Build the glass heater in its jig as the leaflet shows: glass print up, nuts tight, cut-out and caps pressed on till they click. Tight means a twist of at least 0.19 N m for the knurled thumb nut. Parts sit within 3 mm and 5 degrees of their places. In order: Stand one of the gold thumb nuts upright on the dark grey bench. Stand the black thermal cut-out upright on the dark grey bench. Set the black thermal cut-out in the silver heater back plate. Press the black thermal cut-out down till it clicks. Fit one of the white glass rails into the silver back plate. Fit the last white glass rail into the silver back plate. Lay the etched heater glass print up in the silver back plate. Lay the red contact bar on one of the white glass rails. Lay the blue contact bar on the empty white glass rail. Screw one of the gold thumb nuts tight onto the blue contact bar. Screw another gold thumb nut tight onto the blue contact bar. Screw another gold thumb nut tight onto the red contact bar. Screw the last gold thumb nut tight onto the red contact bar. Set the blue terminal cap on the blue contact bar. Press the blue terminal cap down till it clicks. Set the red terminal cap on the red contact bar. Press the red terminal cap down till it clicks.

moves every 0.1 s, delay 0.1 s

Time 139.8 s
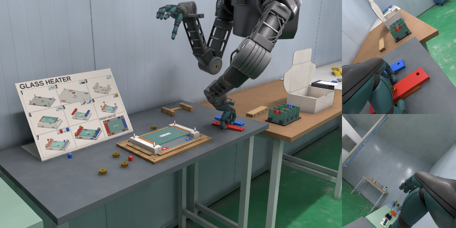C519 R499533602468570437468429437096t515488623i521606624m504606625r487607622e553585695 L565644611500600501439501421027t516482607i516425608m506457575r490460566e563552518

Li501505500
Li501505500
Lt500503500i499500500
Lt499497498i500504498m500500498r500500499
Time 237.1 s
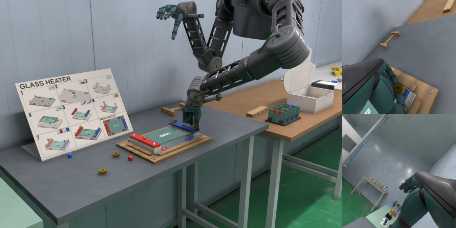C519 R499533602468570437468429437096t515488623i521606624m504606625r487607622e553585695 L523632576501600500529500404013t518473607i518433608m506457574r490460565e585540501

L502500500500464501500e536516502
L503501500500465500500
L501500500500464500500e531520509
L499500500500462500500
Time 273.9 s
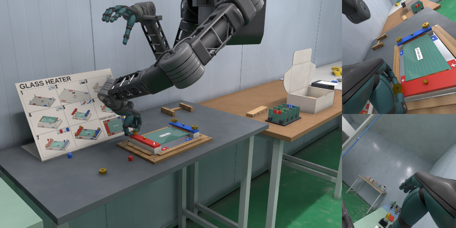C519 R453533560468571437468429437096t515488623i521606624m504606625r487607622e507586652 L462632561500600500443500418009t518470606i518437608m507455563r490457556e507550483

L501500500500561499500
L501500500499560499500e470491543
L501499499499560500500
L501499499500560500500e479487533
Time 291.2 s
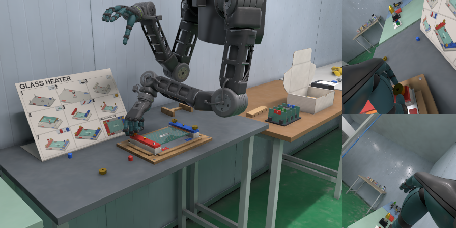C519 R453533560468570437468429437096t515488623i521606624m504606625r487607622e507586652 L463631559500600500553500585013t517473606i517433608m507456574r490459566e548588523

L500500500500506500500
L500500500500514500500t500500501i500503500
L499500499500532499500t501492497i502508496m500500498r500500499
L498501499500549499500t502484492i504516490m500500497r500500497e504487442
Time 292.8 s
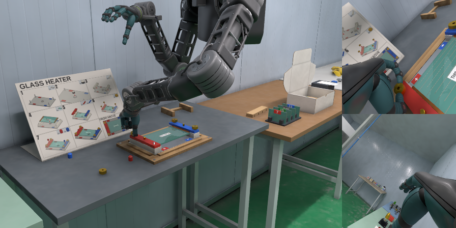C519 R453533560468570437468429437096t515488623i521606624m504606625r487607622e508585652 L462632560500600500532500405008t516470606i528437608m507456564r490458556e524553473

L501500501500550500500t504484491i496516490
L501500501501556499500t503485492i498516491
L500499502501559500500i502516491e459497536
L501499502500560500500i503515492
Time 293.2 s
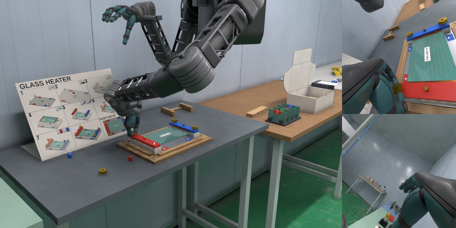C519 R453533560468571437468429437096t515488623i521606624m504606625r487607622e508585652 L462632560500600500464500407009t519470606i517435608m507455563r490457556e511552481

L502499502500560500500
L502499501500560500500e467492541
L502499501500560500500e469487539
L502499500500560500500e473484536
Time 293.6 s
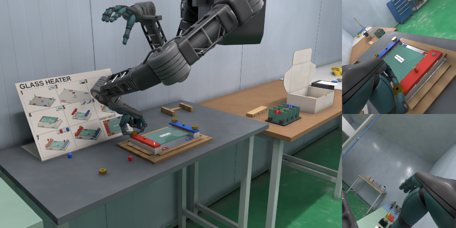C519 R453533560468571437468429437096t515488623i521606624m504606625r487607622e507585652 L463632561500600501407500464009t519470606i517436608m507455563r490457556e497550497

L502499499500560500500t501486493i503514492
L502499499500556500500
L501499499499537500500
hold
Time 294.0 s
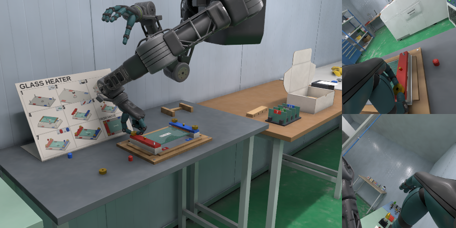C519 R453533560468571437468429437096t515488623i521606624m504606625r487607622e508585652 L464632561500600501410500545010t520470606i518436608m507455563r490457556e488545510

Lt500487494i502512493
L500499499500500500500t500487493
Lt500486493i502514492
hold
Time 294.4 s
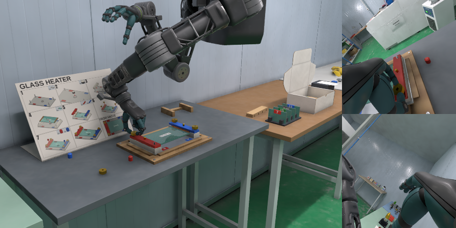C519 R453533560468571437468429437096t515488623i521606624m504606625r487607622e508585652 L464632561501600500417500556010t519470606i518436608m507455563r490457556e487544511

L500499499500499500500t500489495i502511494
L500499499500494500500t500496498i501504498
L500499500500485500500t500501500i500499500e501500495
L500500500500468501500t501503500i500497500
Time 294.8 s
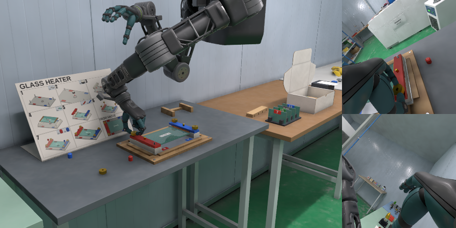C519 R453533560468571437468429437096t515488623i521606624m504606625r487607622e508585652 L464632561501600500414500552010t519471607i518436608m507455563r490457556e487545511

L499500500500451501500t500503500
L499500500500442500500
L499500500500440500500m500500501r500500501e522509465
L498500500500441500500t499500500m500501505r500501505
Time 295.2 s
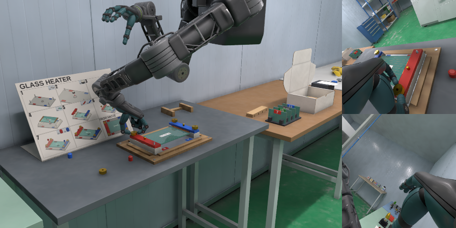C519 R453533560468570437468429437096t515488623i521606624m504606625r487607622e507586652 L463632561500600500401500486014t519474607i517433608m507455563r490457556e492548503

L498500499500441500500m500500506
L499501499501440500500m500500506r500501505e535505457
L500501499501440501500t499500500m500500505r500501505
L499500499500443501500m500501504r500501504
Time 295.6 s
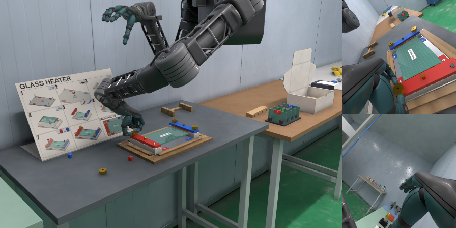C519 R453533560468570437468429437096t515488623i521606624m504606625r487607622e507586652 L462632560500600500454500411014t518474606i517433608m507456571r490459562e507550483

L500500500500447501500m500501503r500501503
L500500500500450501500r500501502
L501500500501453501500e540515485
L501500500501454500500e549530496
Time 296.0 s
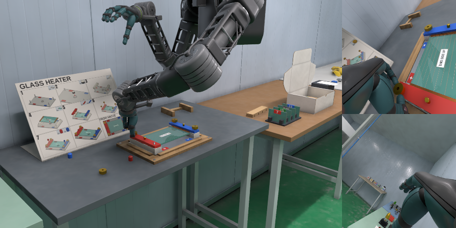C519 R453533560468570437468429437096t515488623i521606624m504606625r487607622e507586652 L462632560499600499515499401014t518474607i517433608m507457573r490460565e517550474

L502501500500455500500
L501500499499456501500e541528509
L500500499499455501500
L501501500500450500500
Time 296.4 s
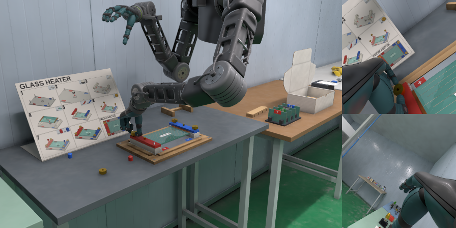C519 R453532560468570437468429437096t515488623i521606624m504606625r487607622e507585652 L462631559500600499570500429014t518474607i517433608m507457574r490460566e535561474

L501501501500445501500m499500501
L501500500499442501500
L502500500499440500500
L501500501499439500500t500499500e512532567
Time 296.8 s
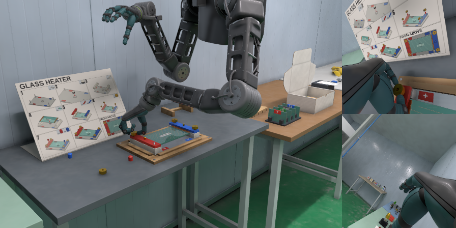C519 R453533560468571437468429437096t515488623i521606624m504606625r487607622e507585652 L463631559500600500600500498014t517474607i518433608m506457574r490460566e550576489

L501501501498439500500
L501500501498440500500e491518568
L502500502499447500500
L501499502499468500500e488504535
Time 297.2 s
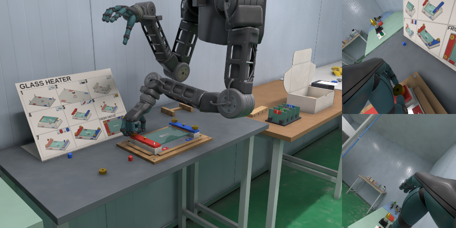C519 R453533560468571437468429437096t515488623i521606624m504606625r487607622e507585652 L463632559500600501568500573014t517474607i518433608m506457574r490460566e552587515

L501500501499488499500
L501500500499498499500
hold
Lt500499499
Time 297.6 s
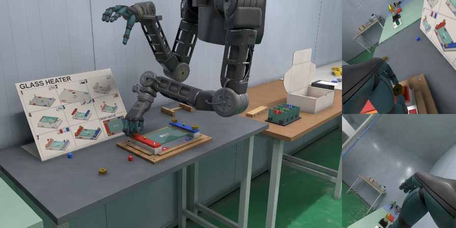C519 R453533560468571437468429437096t515488623i521606624m504606625r487607622e507585652 L463631559500600500553500585013t517473607i518433608m506457574r490460566e550588524

L500500500
hold
L499501500
Lt500501500
hold
Lt500500501
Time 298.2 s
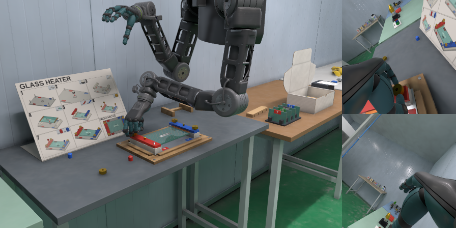C519 R453533560468571437468429437096t515488623i521606624m504606625r487607622e507585652 L463632559500600500553500585014t517474606i518433608m506457574r490460566e549588524

hold
Lt500498500i500503499
L500500499500504500500t500495500i500505500
L500500499500510500500t500498500i500505500
L499500499500526500500t500496498i500503498m500499499
L498500499500545500500t501487494i502511493m501500498r500499498e506490447
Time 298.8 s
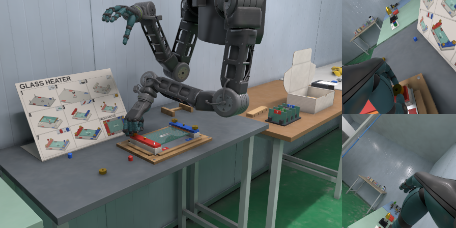C519 R453533560468571437468429437096t515488623i521606624m504606625r487607622e507585652 L463632559500600500558500581010t517472607i517436608m506457574r490460566e550588522

L499501498500556500500t502478489i504519488m501500497r500500497
L499500497500560500500t502477487i504521487m500500497r500500497
L498499498501560499500t502476487i505522487m500500497r500500497e490469433
L498499499501560499500m500500497r500500497
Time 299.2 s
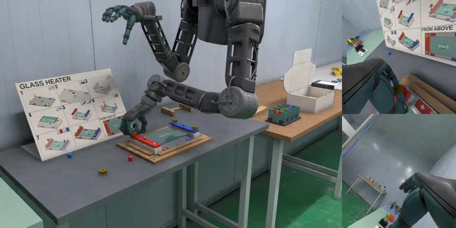C519 R453533560468571437468429437096t515488623i521606624m504606625r487607622e508585652 L463632560500600499597500524008t519470606i519436607m507457571r490460563e551582500

L498499499501558499500t501477488i504521488m500500497r500500497
L498500499501555500500t500479488i504520488m500500497r500499497
L497500499501551499500t499480489i504519489m500500497r500499497
L497500499501546499500t499481490i504518490m500500497
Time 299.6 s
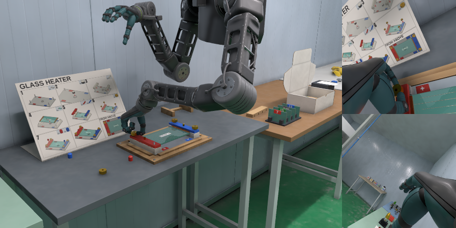C519 R453533560468570437468429437096t515488623i521606624m504606625r487607622e508585652 L463632560499600499584500445008t520470606i518436607m506457567r490459559e542567479

L497499499501543499500t499482490i503517490m500500497r500499498
L497499500500542499500t498483491i503517491m500499498e460474496
L497499500500543500500r500499499
L497499500500544500500i503516491m500499499r500499499
